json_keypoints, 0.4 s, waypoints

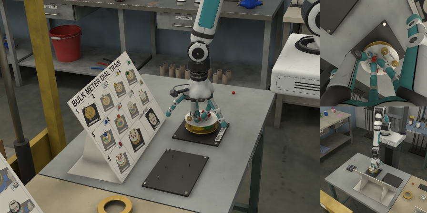R 420 102 79, 0 0 -100, -4 -100 0, 19, tips 0 -17 146, 102 -33 137, 10 14 146, -10 15 147, -104 -34 137. Base. Camera -23 1389 852, 37 -80 -47, -92 -40 -4
{"arm": {"points": [420.1, 101.9, 198.9, 420.6, 121.3, 78.9, 419.0, 82.2, 79.0], "thumb": [0.0, -17.2, 146.4], "index": [102.0, -32.9, 137.4], "middle": [9.8, 14.3, 146.1], "ring": [-10.4, 15.0, 146.6], "little": [-103.9, -33.7, 136.7]}, "base": [0.0, 0.0, 0.000]}

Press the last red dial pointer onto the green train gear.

{"arm": {"points": [419.7, 95.8, 213.7, 419.5, 114.9, 93.6, 419.3, 75.9, 93.7], "thumb": [0.0, -17.4, 146.5], "index": [110.4, -35.3, 131.4], "middle": [10.7, 13.9, 146.7], "ring": [-10.2, 14.7, 146.7], "little": [-111.7, -36.1, 130.2]}, "base": [-0.1, 0.1, 0.000]}
